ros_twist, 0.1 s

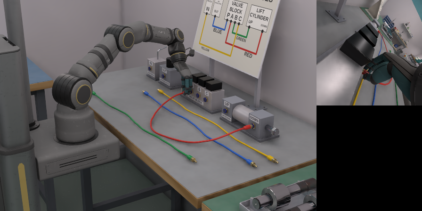R 548 79 914, -3 0 -100, -18 -98 0, 6, tips 10 30 104, 21 48 106, 5 49 107. Base. Camera -476 -1464 1617, 47 80 -38, 86 -51 -1

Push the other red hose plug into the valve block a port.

twist: {linear: {x: 0.005, y: -0.022, z: 0.009}, angular: {x: 0.00, y: 0.00, z: 0.00}}
gripper: {position: 0.000}
thumb: {thumb_x: 0.000, thumb_y: 0.000, thumb_z: 0.000}
index: {index_x: 0.000, index_y: 0.000, index_z: 0.000}
middle: {middle_x: 0.000, middle_y: 0.000, middle_z: 0.000}
cmd_vel: {linear: {x: 0.000, y: 0.000}, angular: {z: 0.00}}
